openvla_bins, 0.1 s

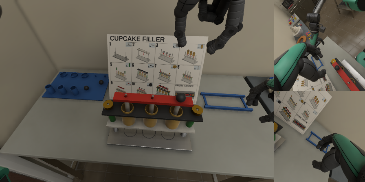R 338 52 366, 1 67 74, 6 -74 67, 38, tips 15 20 124, 24 73 125, 7 73 125, -10 40 66, -21 39 60. L 112 -90 244, 2 66 75, -96 -20 20, 37, tips 15 -21 124, 24 -73 125, 6 -73 125, -10 -40 66, -21 -39 60. Base. Head 11 43. Camera 1322, -2 -67 -75

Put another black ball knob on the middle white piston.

128 128 128 128 128 128 100 128 128 128 128 128 128 128 128 128 128 128 128 128 128 128 120 119 130 128 122 121 97 128 128 128 128 128 128 128 128 128 128 128 128 128 128 128 128 128 128 128 128
